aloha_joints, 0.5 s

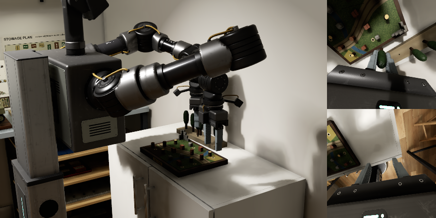R joints 123 47 -117 138 -73 14 5, 383 -300 971, 0 0 -100, -13 -99 1, 60. L joints 105 0 -113 79 -70 19 123, 560 38 917, 1 1 -100, 72 70 1, 22. Torso joints 689. Base. Camera -431 -1379 1481, 49 83 -28, 86 -51 -3
[1.840, 0.008, -1.975, 1.386, -1.230, 0.330, 2.154, 0.20, 2.147, 0.819, -2.034, 2.408, -1.274, 0.239, 0.095, 0.55, 0.689, 0.000, 0.000, 0.000]

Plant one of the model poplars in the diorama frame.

[1.812, 0.000, -1.937, 1.501, -1.227, 0.267, 2.277, 0.00, 2.147, 0.820, -2.034, 2.411, -1.274, 0.237, 0.097, 0.55, 0.689, 0.000, 0.000, 0.000]
